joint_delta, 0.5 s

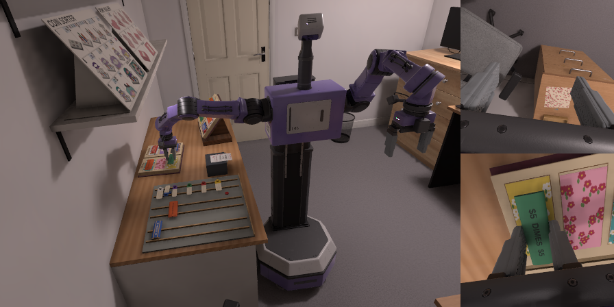R joints 144 71 -108 84 87 -69 49, -142 -690 61, 0 0 -100, -4 -100 0, 32. L joints 144 -4 15 54 30 -109 49, 588 139 410, 0 0 -100, 0 100 0, 94. Torso joints 738. Base. Camera 1293 -434 884, -86 5 -51, 10 99 -8

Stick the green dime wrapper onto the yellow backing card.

R500511521497491527493497 L501500500501500500500500 B500500500
